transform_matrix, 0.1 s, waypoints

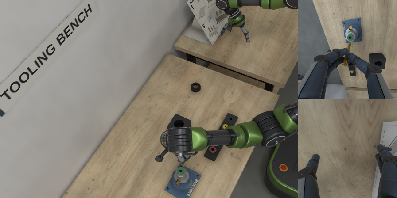R 660 -181 66, 0 0 -100, 100 0 0, 126, tips 0 -75 146, 12 74 147, -12 74 147. L 522 645 267, -16 -4 -99, 95 -27 -14, 0, tips 0 8 146, 12 -6 146, -12 -12 148. Base. Camera 232 1002 1373, 40 -39 -83, -83 -53 -15
right matrix: 0.000 1.000 -0.003 0.660 1.000 0.000 -0.001 -0.181 -0.001 -0.003 -1.000 0.066; gripper: 0.126; thumb: 0.000 -0.075 0.146; index: 0.012 0.074 0.147; middle: -0.012 0.074 0.147
left matrix: 0.264 0.951 -0.158 0.522 0.961 -0.274 -0.039 0.645 -0.080 -0.142 -0.987 0.267; gripper: 0.000; thumb: 0.000 0.008 0.146; index: 0.012 -0.006 0.146; middle: -0.012 -0.012 0.148
base: 0.000 0.000 0.000

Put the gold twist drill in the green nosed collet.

right matrix: 0.000 1.000 -0.002 0.660 1.000 0.000 0.000 -0.182 0.000 -0.002 -1.000 0.065
left matrix: 0.263 0.952 -0.154 0.525 0.962 -0.271 -0.030 0.667 -0.070 -0.141 -0.988 0.265; thumb: 0.000 0.005 0.144; middle: -0.012 -0.006 0.146
